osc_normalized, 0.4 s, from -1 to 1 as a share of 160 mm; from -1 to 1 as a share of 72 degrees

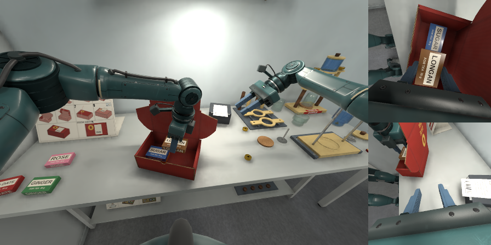R 584 -242 192, -4 74 -67, 100 5 0, 44. L 465 23 118, 6 20 -98, 97 -25 1, 55. Base. Camera 116 -2 472, 80 -1 -60, -2 -100 0

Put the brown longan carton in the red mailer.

[0.000, 0.000, 0.000, 0.000, 0.000, 0.000, 0.21, -0.003, -0.108, -0.480, 0.000, 0.000, 0.000, 0.04, 0.000, 0.000, 0.000]
